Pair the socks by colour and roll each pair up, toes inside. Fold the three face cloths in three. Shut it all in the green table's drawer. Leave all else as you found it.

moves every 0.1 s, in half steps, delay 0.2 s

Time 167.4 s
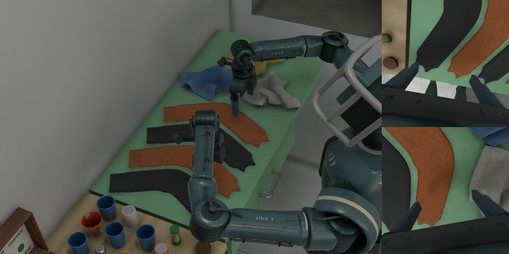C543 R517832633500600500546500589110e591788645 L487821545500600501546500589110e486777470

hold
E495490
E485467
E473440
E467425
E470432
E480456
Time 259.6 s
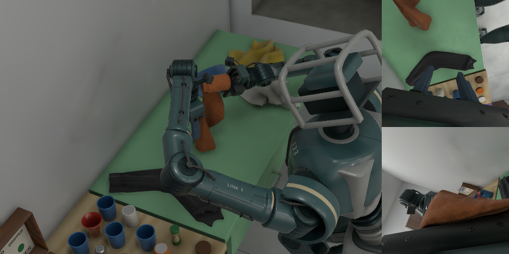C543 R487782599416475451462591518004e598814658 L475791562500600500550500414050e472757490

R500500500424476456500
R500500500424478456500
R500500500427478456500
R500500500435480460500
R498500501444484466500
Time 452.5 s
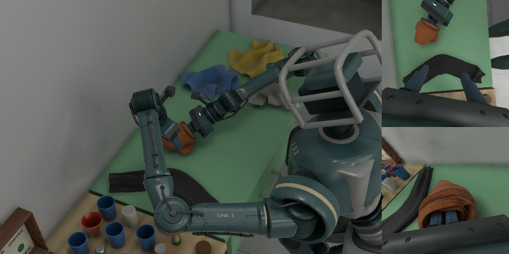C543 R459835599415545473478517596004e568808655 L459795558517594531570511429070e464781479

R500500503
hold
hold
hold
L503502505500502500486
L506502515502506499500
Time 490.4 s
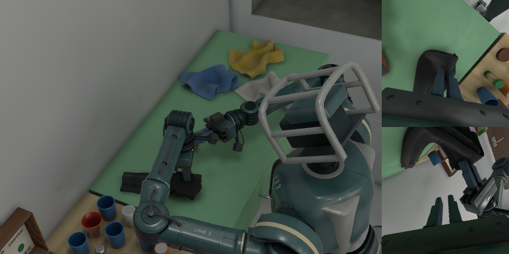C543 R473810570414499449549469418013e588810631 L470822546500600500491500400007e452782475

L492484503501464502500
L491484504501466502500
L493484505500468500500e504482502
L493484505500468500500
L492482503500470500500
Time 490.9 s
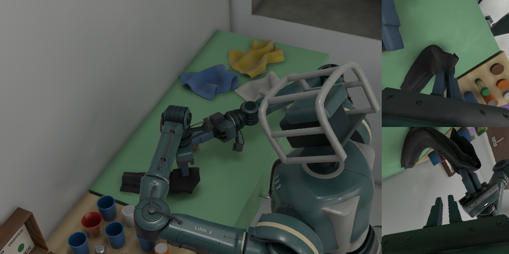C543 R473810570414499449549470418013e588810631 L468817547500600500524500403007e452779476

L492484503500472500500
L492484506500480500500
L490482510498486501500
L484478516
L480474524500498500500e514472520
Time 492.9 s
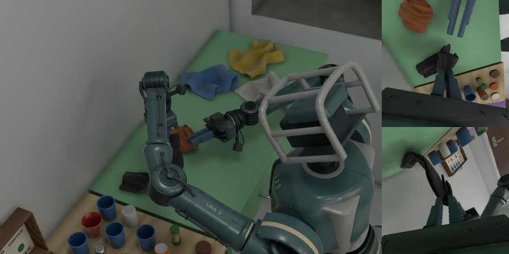C543 R473810570414499449549469418013e588810631 L455799562500600500551500414006e462766491

hold
R500500500500500500532 L498498501
L498496504
L497494507501500502500
L495490511504500502500
L495486513504500502500
L494484516504500502500
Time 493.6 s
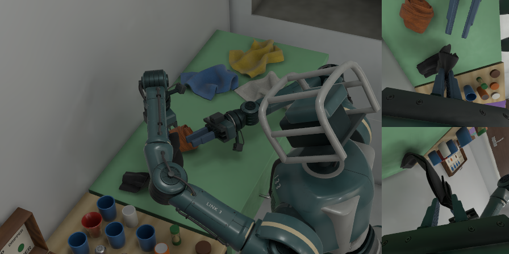C543 R473810570414499449549469418032e588810631 L455799563500600500551500414006e463766492

L494482519505500504500
L493480522508500504500
L495476523508500504500
L499476526508500504500
L501480526509498506500
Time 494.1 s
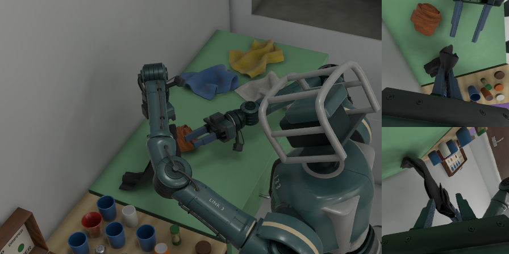C543 R473810570414499449549469418045e588810631 L453794568497600505550506414006e466764495

L503480525509500506500
L505480524508500504500
L507482524508500504500
L510486525506500505500
L515488524505500504500
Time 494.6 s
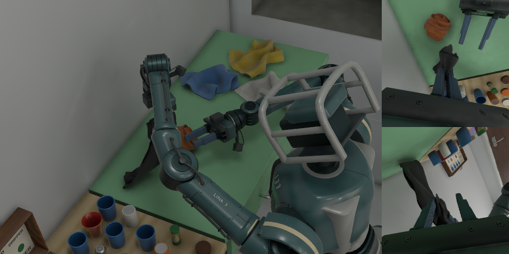C543 R473810570414499449549470418045e588810631 L454788574493599513550515415006e470761499

L523488525504500502500
L526486523504500502500
L531488522505500504500e517486510
L531490522505500504500
L532492517504500502500
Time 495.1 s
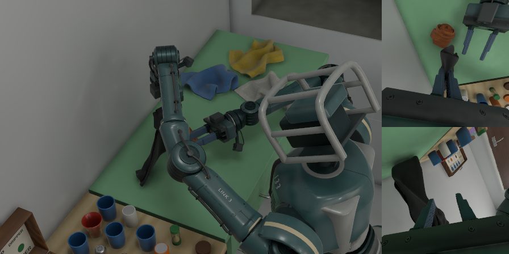C543 R473810570414499449549469418045e588810631 L459784581490598517549520415006e475760503

L531492512504500502500
L525494504
L521496495
L517498486497500495500
L515500477491500494500
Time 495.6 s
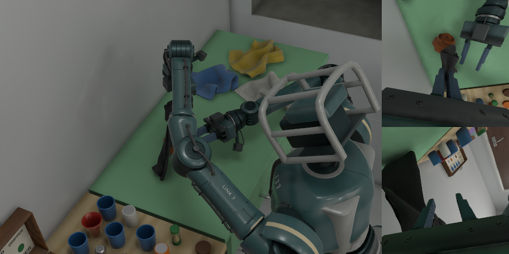C543 R473810570414499449549470418045e588810631 L467782585487597521549524416006e478757504

L514500475488500494500
L513500476488500494500
L512500479490500493500
L512500482490500493500
L508502484488498494500
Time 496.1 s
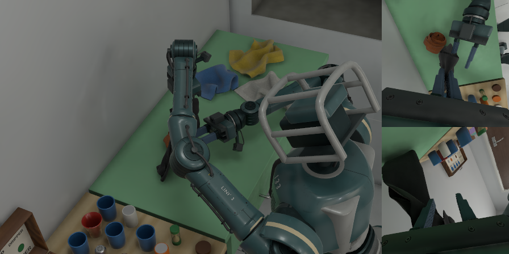C543 R473810570414499449549470418045e588810631 L471782579492599513550516415006e477757503

L510502486488500494500
L506502488491500494500e507494503
L505500489492500496500e507490500
L504500492e506490501
L504502495496500498500e506494501
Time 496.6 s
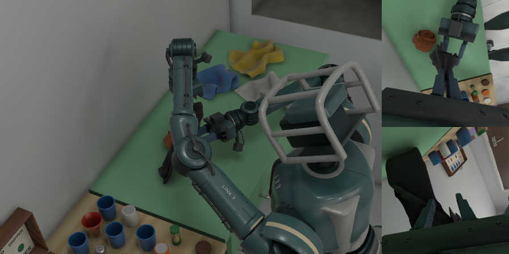C543 R473810570414499449549469418045e588810631 L474782575498600504551504414006e478757504

hold
L502500499499500498500
hold
hold
hold
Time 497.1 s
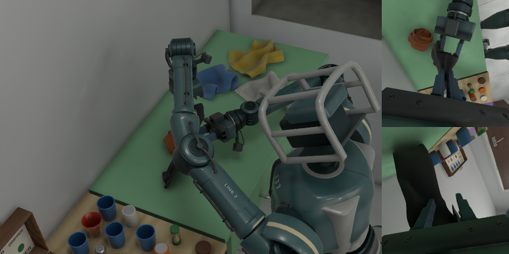C543 R473810570414499449549469418045e588810631 L474783574500600500551500414006e479755504

hold
hold
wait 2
L498504501
L497510502
L495520503
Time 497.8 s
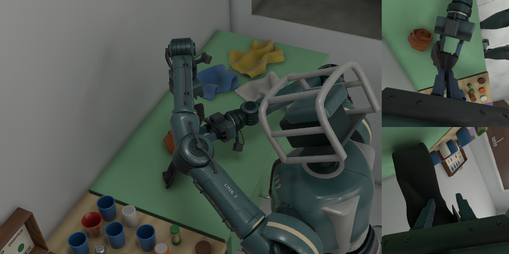C543 R473810570414499449549470418045e588810631 L474783574500600500551500414006e479755504

L495528503
L497532502
L498532501
L500532500
L502532499
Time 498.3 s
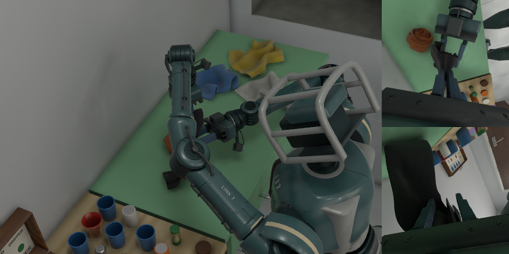C543 R473810570414499449549469418045e588810631 L474789575500600500551500414006e477758504

L502534499
L500532497
L500524497
L502514499
L502506499
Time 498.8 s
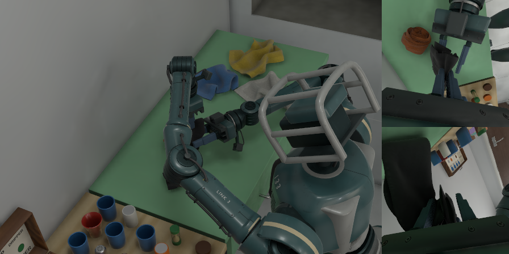C543 R473810570414499449549469418045e588810631 L474798574500600500551500414006e472763502

Le502494499
hold
hold
hold
hold
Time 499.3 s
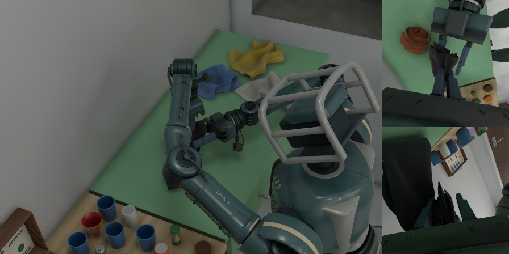C543 R473810570414499449549469418045e588810631 L474799574500600500551500414006e472763501

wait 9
R500500500500500500460
R500500500500500500460
R500500500500500500460
hold
hold
hold
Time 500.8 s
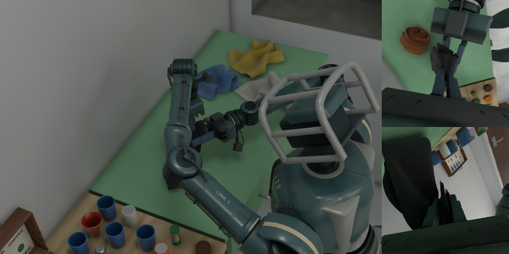C543 R473810570414499449549469418019e588810631 L474799574500600500551500414006e472763501

hold
hold
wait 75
R500500500500500500538 L498498501
L498494501
L500490503
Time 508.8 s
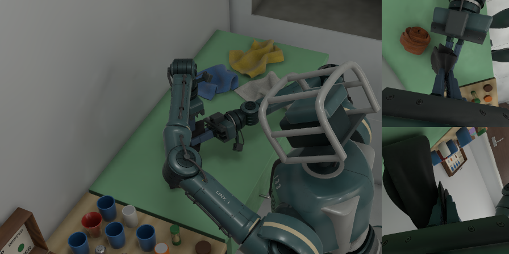C543 R473810570414499449549469418007e588810631 L474799574500600500551500414006e472763501

L498488504
L498486504
L498484504
L498482504
L498484504
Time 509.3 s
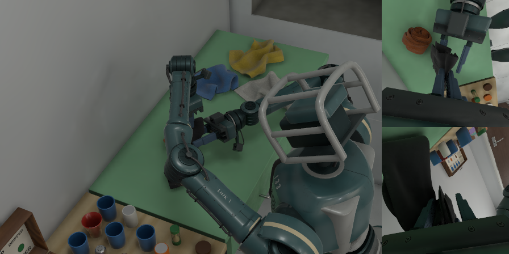C543 R473810570414499449549469418045e588810631 L473797575500600500551500414006e473762503

L497484507
L496484508
L496486508
L495488506
L496490505
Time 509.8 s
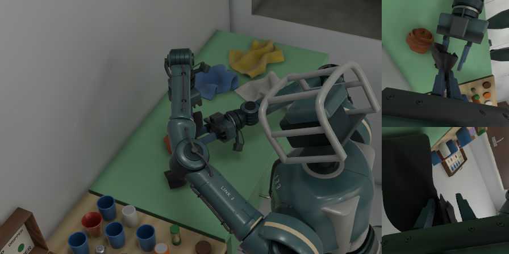C543 R473810570414499449549469418045e588810631 L472792577500600500551500414006e477760505

L498494504
hold
hold
hold
hold
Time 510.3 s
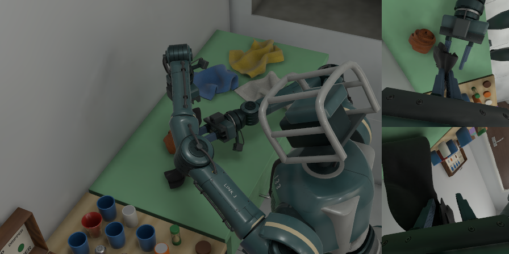C543 R473810570414499449549469418045e588810631 L472790578500600500551500414006e479760507

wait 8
L498502501
L498504504
L496510505
L496514505
L496518505
L498520504
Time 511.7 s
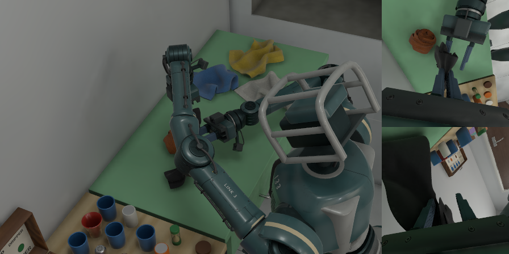C543 R473810570414499449549469418045e588810631 L471791579500600500551500414006e479761508

L500518503
L498518501
L500518500
L500518500
L502514499
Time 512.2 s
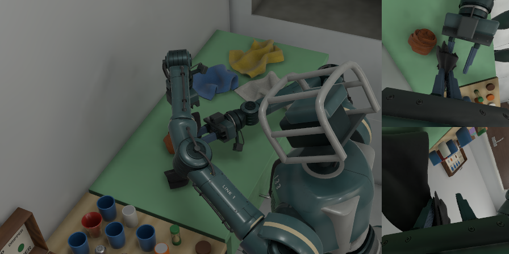C543 R473810570414499449549469418045e588810631 L471796579500600500551500414006e478763508

L500508497
L499504498
hold
hold
hold
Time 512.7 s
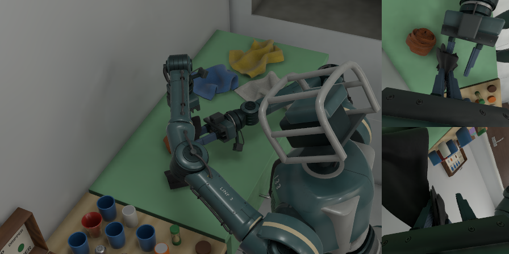C543 R473810570414499449549469418045e588810631 L471799579500600500551500414006e476765507

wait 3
R500500500500500500460 L502500499
R500500500500500500460 L503500498
R500500500500500500460 L504502495e497492495
R500500500500500500464 L503502493
L504502492
L505502494
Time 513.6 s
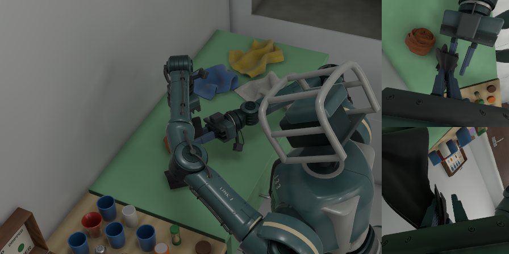C543 R473810570414499449549469418022e588810631 L471800578500600500551500414006e475764506

L505502494
L503502493
L503502493
hold
hold
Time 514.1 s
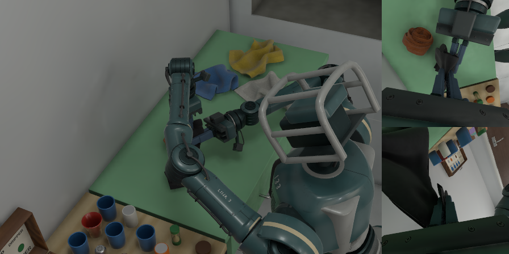C543 R473810570414499449549469418004e588810631 L472800577500600500551500414006e473764504

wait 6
L500498500500500500540
L500498500500500500540
L500496500500500500540
L500496500500500500539
hold
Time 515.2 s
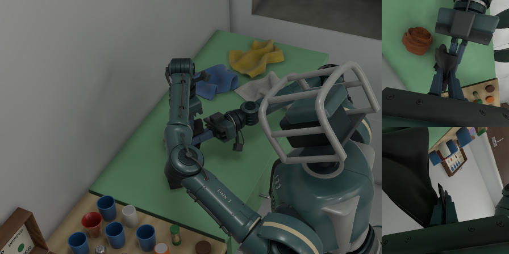C543 R473810570414499449549469418004e588810631 L472800576500600500551500414017e473764503

hold
hold
hold
hold
hold
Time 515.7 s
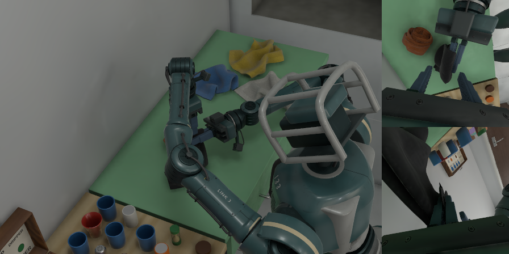C543 R473810570414499449549469418004e588810631 L472800576500600500551500414056e473763504

hold
hold
hold
L498496501
L498490501
L500480500
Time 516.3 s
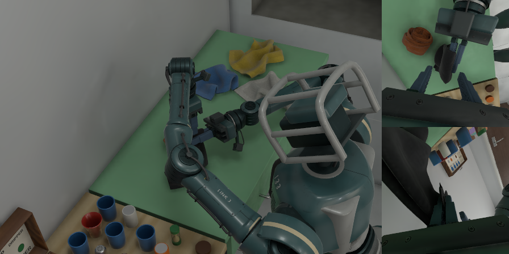C543 R473810570414499449549469418004e588810631 L472800576500600500551500414056e473763504

L500472500
L498468501
L497466500
L492474496500500497500
L485484493502500496500
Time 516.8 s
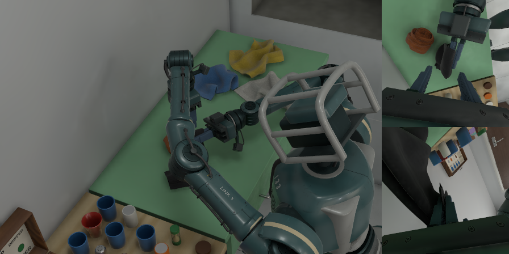C543 R473810570414499449549469418004e588810631 L472793576500600500551500414056e476761505

L472492485502500496500
L463494475504500495500
L454496466504500492500
L453496462504500492500e468500462
L457496460503500493500e471498459
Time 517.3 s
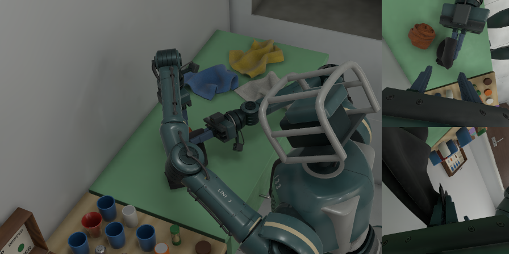C543 R473810570414499449549469418004e588810631 L465789572504600503551500414056e473760502

L464498457504500495500
L471500456504500495500
L477500457503502493500
L480502458503502493500
L481504457503502493500
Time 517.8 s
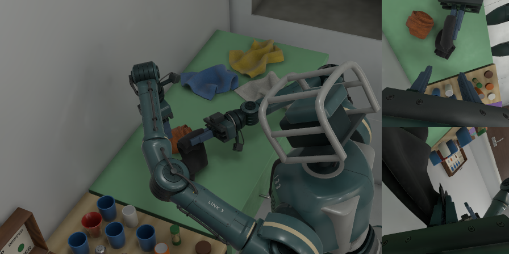C543 R473810570414499449549469418004e588810631 L455789561510599506550500414056e464761490

L480504455502502496500
L481506457502502496500e480506455
L481508457503502493500e482508454
L482508454503504493500e484512453
L484508453503504493500
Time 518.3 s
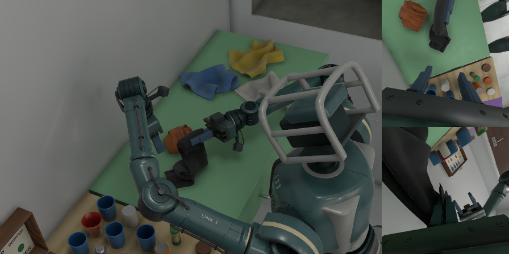C543 R473810570414499449549469418004e588810631 L449790549515598509549500413056e457764478

L486508453504502495500
L489510457502502496500
L491510460501502494500
L494508467
L495506476500500497500
